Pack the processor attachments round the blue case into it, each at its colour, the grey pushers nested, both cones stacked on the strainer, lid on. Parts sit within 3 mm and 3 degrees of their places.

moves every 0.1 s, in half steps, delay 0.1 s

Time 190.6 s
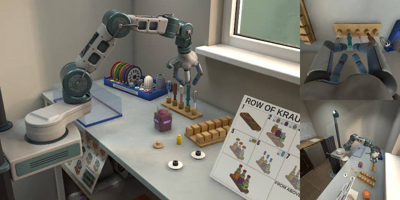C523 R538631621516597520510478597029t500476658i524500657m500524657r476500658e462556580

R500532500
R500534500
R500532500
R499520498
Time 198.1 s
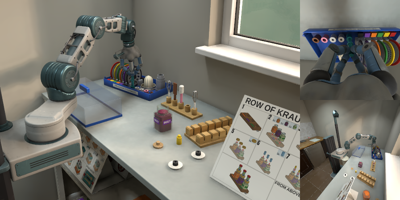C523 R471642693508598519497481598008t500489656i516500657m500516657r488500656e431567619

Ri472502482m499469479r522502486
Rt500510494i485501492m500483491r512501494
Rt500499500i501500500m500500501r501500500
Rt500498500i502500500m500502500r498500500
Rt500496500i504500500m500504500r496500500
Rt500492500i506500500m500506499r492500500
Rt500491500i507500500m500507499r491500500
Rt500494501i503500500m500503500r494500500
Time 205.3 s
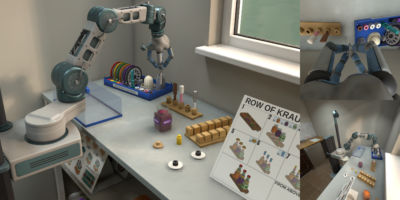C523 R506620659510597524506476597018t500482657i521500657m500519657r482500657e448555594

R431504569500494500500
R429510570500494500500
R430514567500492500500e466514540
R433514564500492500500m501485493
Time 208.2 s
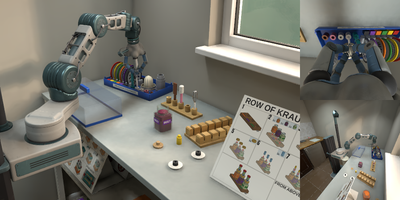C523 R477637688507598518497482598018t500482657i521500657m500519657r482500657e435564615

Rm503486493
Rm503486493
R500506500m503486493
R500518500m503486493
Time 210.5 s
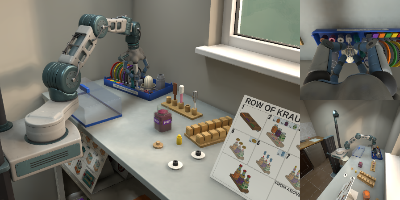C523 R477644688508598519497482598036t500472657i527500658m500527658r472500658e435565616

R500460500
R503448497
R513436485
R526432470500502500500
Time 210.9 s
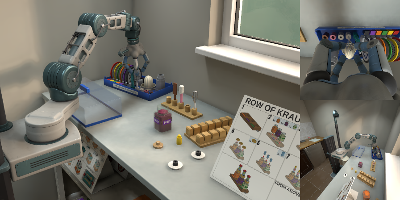C523 R477636688508598519497481598042t500470657i530500658m500530658r470500658e435563614

R546438451500504500500
R560452433497504499500
R570468422497504499500
R573482418498506501500e524486461
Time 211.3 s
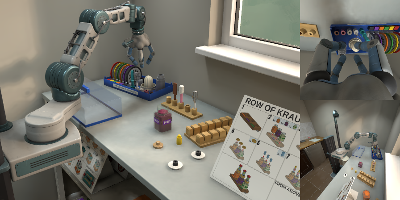C523 R486623678509598518499482598042t500469657i530500658m500530658r469500658e438559608

R574494418498506501500
R573502418
R574506416499504498500
R574508416499506498500
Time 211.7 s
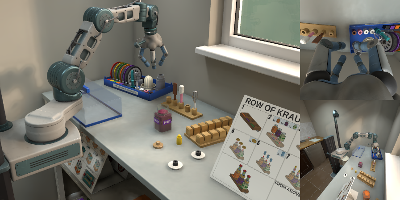C523 R501621661509598517502483598042t500469657i530500658m500530658r469500658e444556599

R570506417497506499500
R573506418497504499500
R574508418497504499500
R574510418497506499500
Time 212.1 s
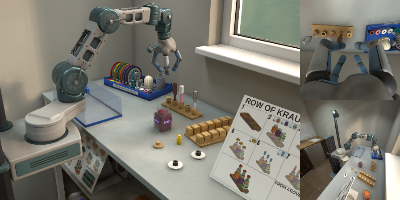C523 R517622643511598516505484599042t500469657i530500658m500530658r469500658e451555591

R573512418
R573514420500504500500
R572516423498504501500
R566518428498506501500
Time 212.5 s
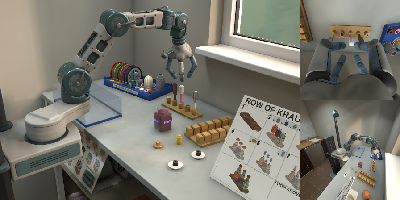C523 R533625625512598514508485598042t500469657i530500658m500530658r469500658e461557583

R550516446
R533512463500502500500
R518506481
R507504492
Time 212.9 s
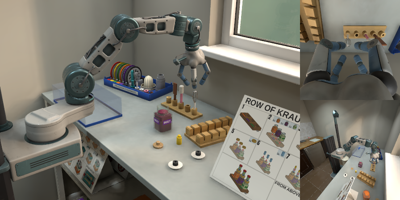C523 R544628613511599513511486598042t500469657i530500658m500530658r469500658e470560578

hold
hold
R501516502
R501534502
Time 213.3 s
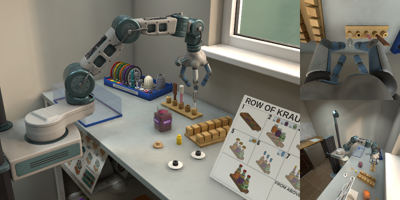C523 R545629612511599513511486598042t500469657i530500658m500530658r469500658e471561577

R500544500e494514511
R500542500e498512510
R498538501e497510508
R500532500e498506505
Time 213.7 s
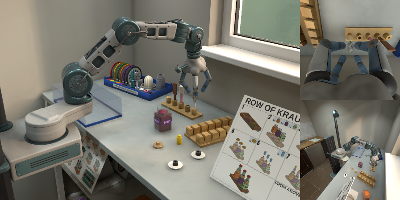C523 R545637612511598513511486598042t500469657i530500658m500530658r469500658e471563579

R500520500
hold
hold
hold
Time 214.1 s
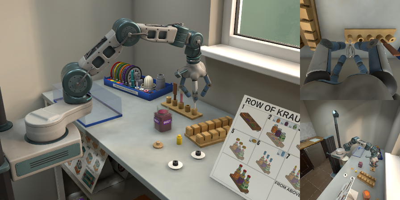C523 R545641612511599513511486598042t500469657i530500658m500530658r469500658e471564580

Rt500504500i495500500m500495500r505500500
hold
Rt500504500i495500500m500495500r505500500
Rt500505500i495500500m500495500r505500500
Ri495500500m500495500r505500500
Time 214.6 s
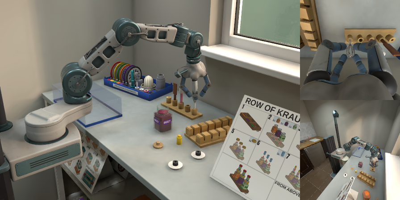C523 R545641612511599513511486598033t500474657i526500658m500526658r474500658e471564580

Rt500505500i495500500m500495500r505500500
Rt500505500i495500500m500495500r505500500
Rt500505500i495500500m500495500r505500500
Rt500501500i499500500m500499500r501500500
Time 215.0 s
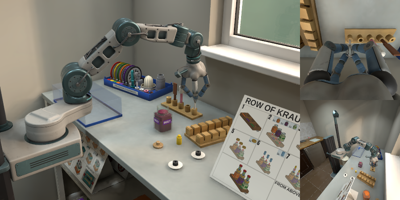C523 R545641612511599513511486598023t500479658i521500658m500521658r479500658e471564580

Rt500503498i493500497m500493497r507500497
Rt500507496i488500493m500487493r512500493
Rt500510495i484500491m500484491r516500491
R500498500t500509496i485500492m500485492r515500492
R500486500
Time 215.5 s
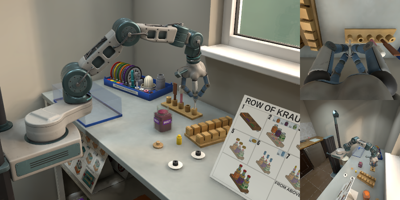C523 R545641612511599513511486598019t500480657i519500657m500519657r480500657e471564580

R500472500
R500456500
R497444499
R484436503500500500500
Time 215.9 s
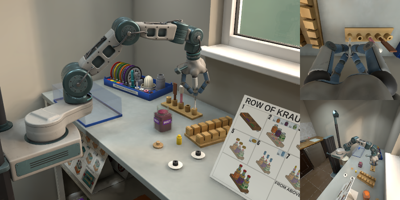C523 R545636612511598513511486598019t500480657i519500657m500519657r481500657e471563579

R466436511
R440442523500498500500
R423452533
R413466546498496501500i488500494
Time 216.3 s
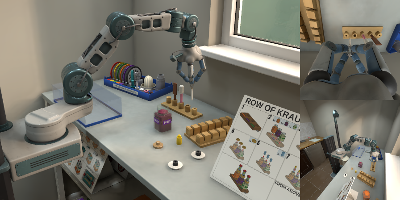C523 R538623614512598513511486598019t500480657i518500656m500519657r480500657e464557579

R414480557498496501500i491500496
R420494565498496501500
R428500573500494500500
R433506579501494502500
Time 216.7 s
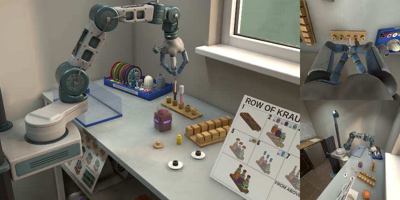C523 R520618626512598513508486599020t500481657i516500656m500519657r480500657e449550584

R436510582499494503500
R438512586501494502500t500508496m499485493
R441510587i492500497m499485493e473514543
R443508588500496500500m498485493
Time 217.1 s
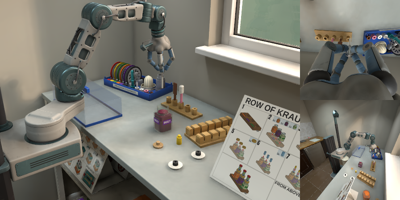C523 R506620644510599514504486599020t500481657i516500656m500519657r480500657e442551591

R444508589500494500500m498485492
R447508590502494499500m498485492
R449508590502496499500m498485492
R448508588502496499500i493500496m498485492
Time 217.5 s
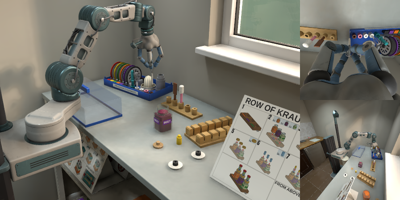C523 R494621663510599514501486599019t500481656i516500656m500519657r480500657e438555601

R453508581500494500500m497485492
R466506560m497485492
R478506539500496500500m497485492
R489502520m497485492
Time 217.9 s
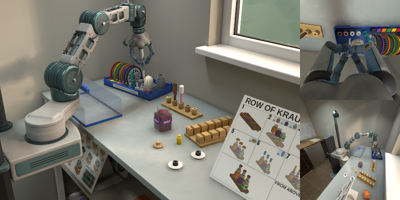C523 R484623679509599514498486599019t500481656i516500656m500519657r480500657e437561611

R495500509t499508496m497485492r516500492
R499500503502500499500t499508496i494500497m497485492
Rt499508496m497485492
Rt499508496m497485492
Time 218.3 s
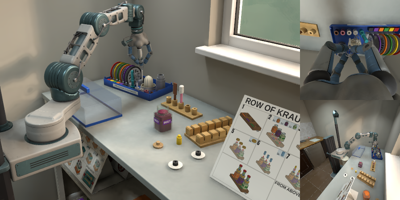C523 R483624682509599514497486599019t500481656i516500656m500519657r480500657e436563613

Rt499508496m496484492
Rt499508496m496484492
Rt499508496m496484492
Rt499508496m496484492
Rt499508496i495500497m496484492
R500502500t499508496i495500498m496484492
R498516501494500501500t499508496m496484492
R496532500490500502500t499508496m496484492
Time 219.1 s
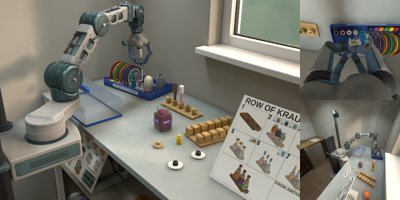C523 R483624682510598515497486599020t500481656i516500656m500519657r480500657e436562613

R496544502492500502500t499508497m496484492
R498546501494500501500t499508497m496484492
R497538499t499508497m496484492
R500528500t499508496i495501498m496484492
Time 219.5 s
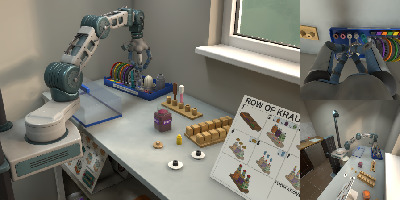C523 R482632682508599509497492600020t500481656i516500656m500519657r480500657e437567617

R500520500t499508496m495484492
R501518497t499508496i496501498m495484492
Rt499508496i496501498m495484492
R500516500t499508496i496501498m495484492r516501492
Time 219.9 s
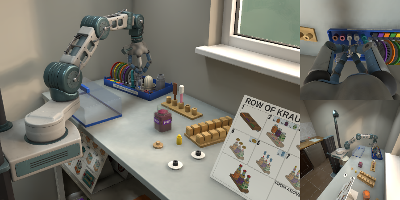C523 R482636682509599509497491600019t500481656i516500656m500519657r481500657e437567617

Rt499508497m495484492r516501492
Rt499508497i497501499m495484492r516501492
R500512500t499508497i497501499m495484492r516501492
R500498500498500501500t499508496i497501499m495484492r516501492
R500480500t499508496i497501499m495484492r516501492
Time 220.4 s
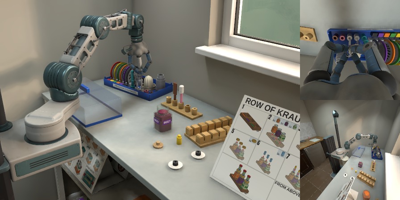C523 R482636682509599509497491600019t500481656i516500656m500519657r481500657e436567617

R502458499t499508497i496501499m495484492r516501492
R502446499t499508497m495484492r516501492
R500454500t499508496i496501498m495484492r516501492
R498470501t499508496i496501498m495484492r516501492
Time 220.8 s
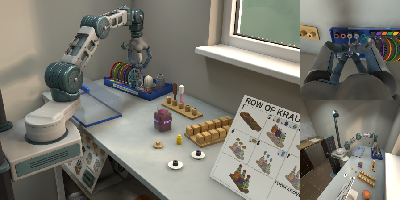C523 R482628682509599509497492600020t500481657i517500657m500519657r481500657e437566617

R500482500t499508496i496501498m495484492r516501492
Rt499508496i496501498m495484492r516501492
R500498500t499508496i496501498m495484492r516501492
Rt499508496i496501498m495484492r516501492
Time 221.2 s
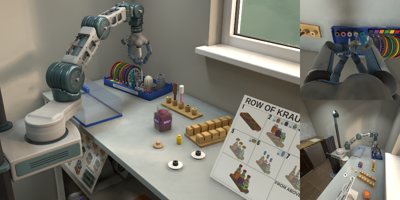C523 R482624682509599509497492600020t500481656i517500657m500519657r481500657e437567617

Rt499508497i496501499m495484492r516501492
Rt499508497i497501499m495484492r516501492
Rt499508497i496501499m495484492r516501492
Rt499508496i496501498m495484492r516501492
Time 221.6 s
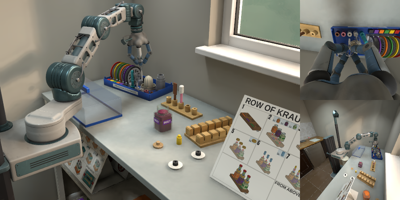C523 R482624682509599508497492600020t500481657i517500657m500519657r481500657e437567617

Rt499508496i496501498m495484492r516501492
Rt499508496i496501498m495484492r516501492
R502502499t499508496i496501498m495484492r516501492
R502518499499500503500t499508496i496501498m495484492r516501492e502508504
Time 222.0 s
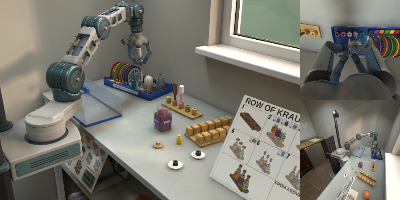C523 R482624682509599508497492600020t500481656i517500657m500519657r481500657e437567617

R500536500498500505500t499508496i496501498m495484492r516501492
R500544500498500505500t499508496i497501498m495484492r516501492
R502546499t499508496i497501498m495484492r516501492
R502538499t499508497i496501499m495484492r516501492
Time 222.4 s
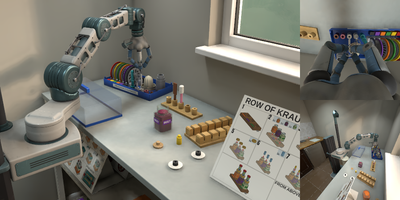C523 R482630682506600507497493600020t500481656i517500657m500519657r481500657e438569618

R498526501t499508497i496501499m495484492r516501492
R500520500500500500500t499508497i496501499m495484492r516501492
R502518499t499508496i496501498m495484492r516501492
Rt499508496i496501498m495484492r516501492
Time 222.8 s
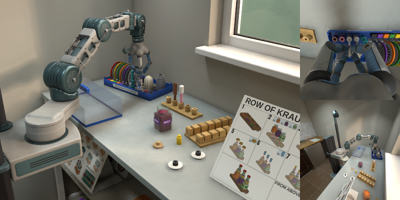C523 R482637682506600507497493600020t500481657i517500657m500519657r481500657e438569618

Rt499508496i496501498m495484492r516501492
Rt499508496i497501498m495484492r516501492
Rt499508496i497501498m495484492r516501492
R500502500t499508496i497501498m495484492r516501492
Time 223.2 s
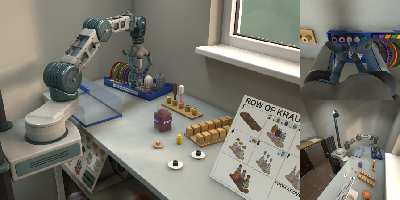C523 R482638682506600507497493600020t500481656i517500657m500519657r481500657e438570618

R500512500t499508497i496501499m495484492r516501492
R499520498t499508497i496501499m495484492r516501492
R500524500t499508497i496501499m495484492r516501492
R500522500t499508496i496501498m495484492r516501492
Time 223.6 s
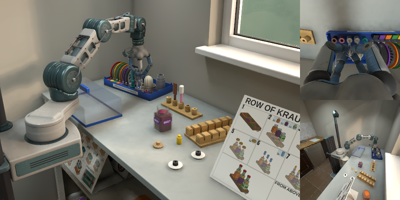C523 R482640682506600507497493600020t500481657i517500657m500519657r481500657e438570618

R500514500t499508496i496501498m495484492r516501492
Rt499508496i496501498m495484492r516501492
Rt499508496i497501498m495484492r516501492
Rt499508497i497501499m495484492r516501492
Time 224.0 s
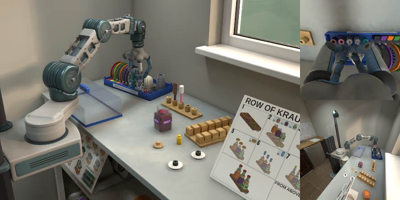C523 R482643682506600507497493600020t500481656i517500656m500519657r481500657e438570618

Rt499506497i497501499m497488494r512501494
Rt500502499i499500500m499496498r504500498
Rt500499500i501500500m500501500r499500500
Rt500497500i503500500m500503500r497500500
Rt500495500i505500500m500505500r495500500
Rt500493500i510500500m500507500r494500500
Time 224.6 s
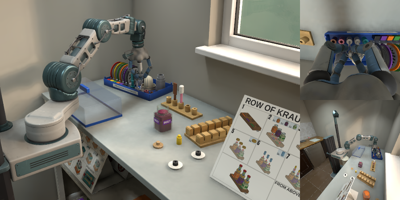C523 R482643682506600507497493600023t500479657i518500657m500521657r479500657e438570618

Rt500495501i508500501
Rm500503501
Rm500501500
hold
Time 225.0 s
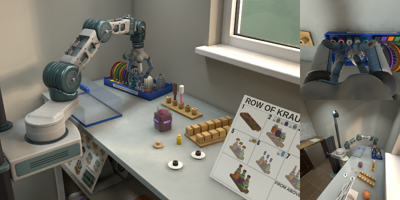C523 R482644682506600507497493600036t500473657i526500657m500528657r473500657e438570618

hold
hold
hold
hold
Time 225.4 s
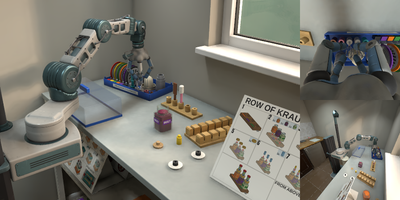C523 R482643682506600507497493600036t500473657i527500658m500528657r473500657e438570618

R500490500t500501500i498500500m500499500r501500500
R500478500t500504499i494500498m500494498r505500498
R500464500t500501500i499500500m500499500r499500500
R503454497i501500500r500500501
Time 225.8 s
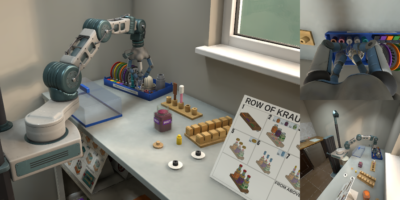C523 R482641682506600507497493600034t500474657i525500657m500526657r474500657e438570618

R509444487506502499500
R520438471514504498500
R538442449516504497500
R551452435514506498500
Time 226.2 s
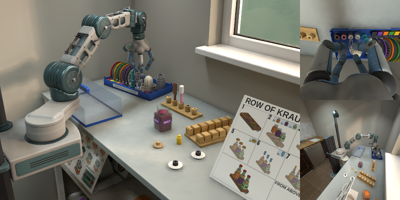C523 R484630680507599512498488599033t500474657i526500657m500526657r473500658e438564613

R563470427509506500500e520472447
R568484423502504504500
R568494423497504503500
R572500423499506503500
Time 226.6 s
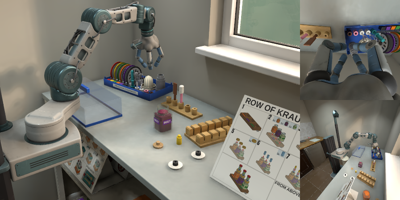C523 R496623665508598518502482598033t500474657i526500657m500526657r474500658e442557601

R571504425501506502500
R571506425503504501500
R571512425505506502500
R571514425507506501500
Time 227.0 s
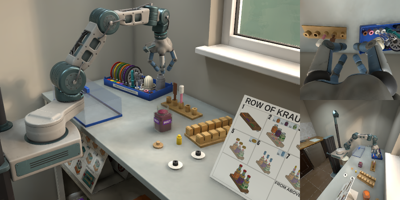C523 R512623649507598518506481598033t500474657i526500657m500526657r474500658e450556593

R569516431510506502500
R564516438508504503500
R551514452505504502500
R533510467503502503500
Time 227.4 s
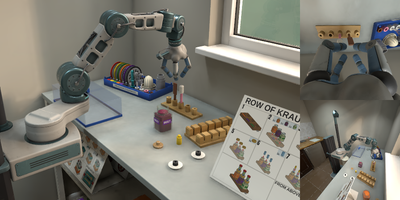C523 R526626634507597523510476597033t500474657i526500657m500526657r474500658e461558584

R517506484
hold
hold
hold
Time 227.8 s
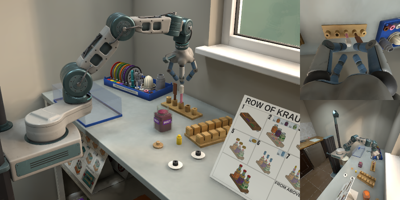C523 R531628629506597525511475596033t500474657i526500657m500526657r474500658e466559581

hold
R500516500
R498534501
R499542503e491512513
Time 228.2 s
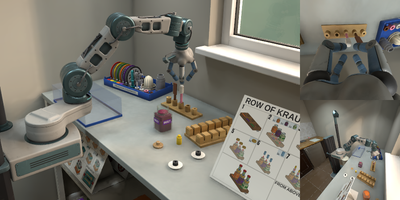C523 R531629629506597525511475596033t500474657i526500657m500526657r474500658e465559581

R500542500
R500538500
R502532499
R500518500
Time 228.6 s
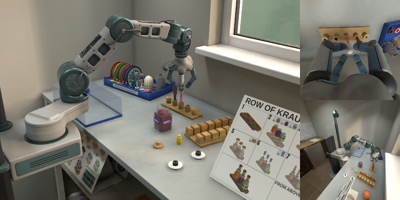C523 R531638630506597525511475596033t500474657i526500657m500526657r474500658e465562583

hold
R500500500
hold
Rt500505500i495500500m500496500r506500499
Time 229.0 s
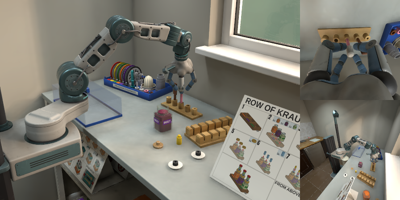C523 R531641630506597525511475596033t500474657i526500657m500526657r474500658e465562584

hold
Rt500505500m500496500r506500500
Rt500505500i495500500m500496500r504500500
Rt500505500i495500500m500496500r504500500
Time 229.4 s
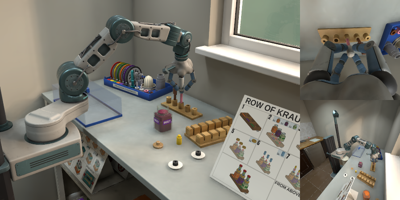C523 R531641630506597525511475596024t500479657i522500657m500523657r479500657e465562584

Rt500505500i495500500m500496500r505500500
Rt500505500i495500500m500495500r505500500
Rt500501499i498500499m500499499r501500499
Rt500508496i487500494m500488494r511500494
Rt500515491i477500486m500477486r522500486
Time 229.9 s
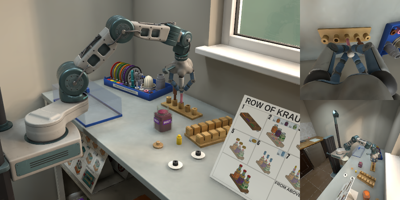C523 R531640630506597525511475596018t500483658i518500658m500520658r482500658e465562584

R500498500t500519489i471500481m500471482r528500482
R500486500
R500472500
R500456500
